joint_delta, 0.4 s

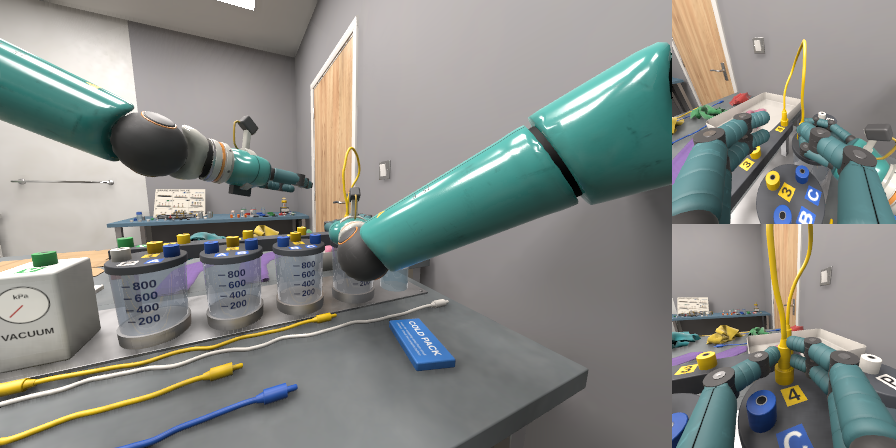R joints 99 10 -109 57 -11 -55 -141, 716 121 171, 96 28 5, 28 -96 4, 6, tips 0 -12 144, 12 10 146, -12 12 146. L joints 100 80 -103 112 -21 -29 -149, 631 210 258, 90 -40 -16, -41 -91 -7, 31, tips 0 25 146, 12 -24 147, -12 -24 147. Torso joints 477. Base. Camera 196 22 241, 96 24 -14, 24 -97 0

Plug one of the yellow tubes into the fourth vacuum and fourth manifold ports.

R488490495481497513506494t500531480i500474486m500474486 L506501501496503504499500t500500500i500500500m500499500 T498 B500500500
